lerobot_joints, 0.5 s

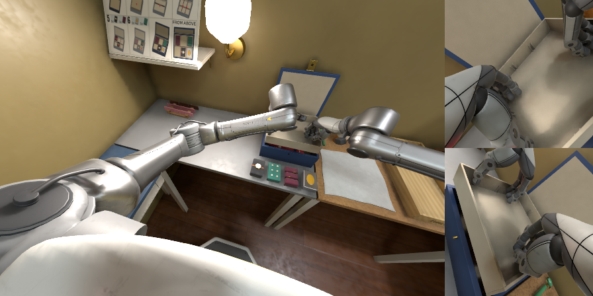R joints 57 69 -70 117 49 -45 35, 654 -240 122, 12 -5 -99, 79 61 6, 0, tips 21 62 125, 25 79 135, 7 62 135, -12 63 133. L joints 59 12 -53 90 25 -93 55, 682 -69 123, -3 10 -99, -97 23 5, 79, tips 11 -5 134, 25 -100 135, 6 -100 135, -12 -100 133. Torso joints 692. Base. Camera 129 18 604, 60 18 -78, 28 -96 0
{"right_j1.pos": 56.9, "right_j2.pos": 69.5, "right_j3.pos": -69.8, "right_j4.pos": 117.3, "right_j5.pos": 49.3, "right_j6.pos": -44.5, "right_j7.pos": 35.2, "right_grip.pos": 0, "right_thumb_x.pos": 21.3, "right_thumb_y.pos": 62.5, "right_thumb_z.pos": 125.2, "right_index_x.pos": 24.6, "right_index_y.pos": 78.8, "right_index_z.pos": 135.2, "right_middle_x.pos": 6.9, "right_middle_y.pos": 61.6, "right_middle_z.pos": 135.3, "right_ring_x.pos": -12.1, "right_ring_y.pos": 62.7, "right_ring_z.pos": 132.8, "left_j1.pos": 59.0, "left_j2.pos": 12.2, "left_j3.pos": -53.1, "left_j4.pos": 90.4, "left_j5.pos": 25.3, "left_j6.pos": -92.7, "left_j7.pos": 54.6, "left_grip.pos": 76, "left_thumb_x.pos": 11.1, "left_thumb_y.pos": -4.7, "left_thumb_z.pos": 133.8, "left_index_x.pos": 25.2, "left_index_y.pos": -99.6, "left_index_z.pos": 135.3, "left_middle_x.pos": 6.2, "left_middle_y.pos": -99.5, "left_middle_z.pos": 135.0, "left_ring_x.pos": -11.8, "left_ring_y.pos": -100.2, "left_ring_z.pos": 132.5, "t1.pos": 691.7, "forward.pos": 0.0, "left.pos": 0.0, "turn_left.pos": 0.0}

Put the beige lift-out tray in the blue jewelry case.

{"right_j1.pos": 57.2, "right_j2.pos": 71.0, "right_j3.pos": -69.9, "right_j4.pos": 116.8, "right_j5.pos": 50.8, "right_j6.pos": -44.2, "right_j7.pos": 33.9, "right_grip.pos": 0, "right_thumb_x.pos": 21.0, "right_thumb_y.pos": 62.6, "right_thumb_z.pos": 125.1, "right_index_x.pos": 24.6, "right_index_y.pos": 78.8, "right_index_z.pos": 135.2, "right_middle_x.pos": 6.9, "right_middle_y.pos": 61.7, "right_middle_z.pos": 135.4, "right_ring_x.pos": -11.6, "right_ring_y.pos": 53.3, "right_ring_z.pos": 128.7, "left_j1.pos": 61.0, "left_j2.pos": 13.0, "left_j3.pos": -55.3, "left_j4.pos": 89.7, "left_j5.pos": 27.8, "left_j6.pos": -91.5, "left_j7.pos": 57.2, "left_grip.pos": 82, "left_thumb_x.pos": 10.1, "left_thumb_y.pos": 2.0, "left_thumb_z.pos": 132.9, "left_index_x.pos": 25.3, "left_index_y.pos": -99.6, "left_index_z.pos": 135.3, "left_middle_x.pos": 6.2, "left_middle_y.pos": -99.4, "left_middle_z.pos": 135.0, "left_ring_x.pos": -14.6, "left_ring_y.pos": -96.5, "left_ring_z.pos": 132.5, "t1.pos": 690.8, "forward.pos": 0.0, "left.pos": 0.0, "turn_left.pos": 0.0}
